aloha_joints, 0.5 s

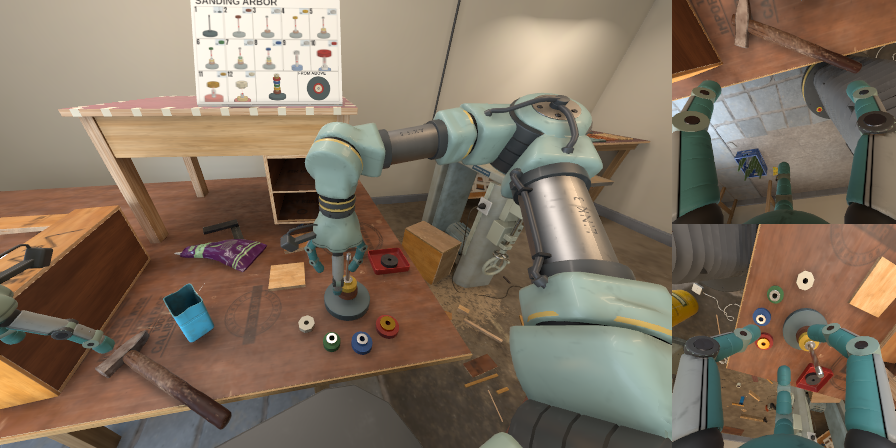R joints 125 41 -109 120 -96 98 -114, 401 -177 966, 1 0 -100, 92 -39 1, 61, tips 0 -38 147, 33 19 146, -34 20 146. L joints 110 56 -85 118 -117 130 -71, 397 269 986, 0 0 -100, 0 -100 0, 142, tips 0 82 147, 71 -41 147, -71 -41 147. Torso joints 244. Base. Head -25 33. Camera 105 -37 1300, 76 -35 -55, -42 -91 0
[1.913, 0.970, -1.479, 2.062, -2.034, 2.264, -1.245, 1.00, 0.000, 0.082, 0.147, 0.071, -0.041, 0.147, -0.071, -0.041, 0.147, 2.179, 0.712, -1.902, 2.092, -1.668, 1.715, -1.992, 0.43, 0.000, -0.038, 0.147, 0.033, 0.019, 0.146, -0.034, 0.020, 0.146, 0.244, 0.000, 0.000, 0.000, -0.436, 0.577]

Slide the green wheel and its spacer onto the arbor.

[1.913, 0.970, -1.479, 2.062, -2.034, 2.264, -1.245, 1.00, 0.000, 0.082, 0.147, 0.071, -0.041, 0.147, -0.071, -0.041, 0.147, 1.902, 0.657, -1.970, 2.257, -1.921, 1.492, -1.638, 0.39, 0.000, -0.036, 0.147, 0.031, 0.018, 0.146, -0.031, 0.018, 0.146, 0.244, 0.000, 0.000, 0.000, -0.436, 0.577]
